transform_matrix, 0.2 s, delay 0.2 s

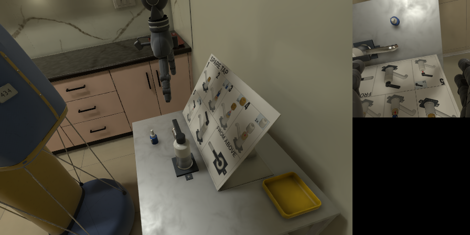R 695 17 238, 0 0 -100, 0 100 0, 152, tips 0 -92 177, 15 90 178, -15 90 178. Base. Camera 767 -580 561, -8 77 -63, 99 1 -12
matrix: -1.000 0.001 -0.004 0.695 0.001 1.000 0.003 0.017 0.004 0.003 -1.000 0.238; gripper: 0.152; thumb: 0.000 -0.092 0.177; index: 0.015 0.090 0.178; middle: -0.015 0.090 0.178
base: 0.000 0.000 0.000

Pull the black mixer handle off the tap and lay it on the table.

matrix: -0.979 -0.206 -0.004 0.698 -0.206 0.979 0.002 -0.004 0.004 0.003 -1.000 0.233; gripper: 0.136; thumb: 0.000 -0.080 0.177; index: 0.015 0.078 0.178; middle: -0.015 0.078 0.178
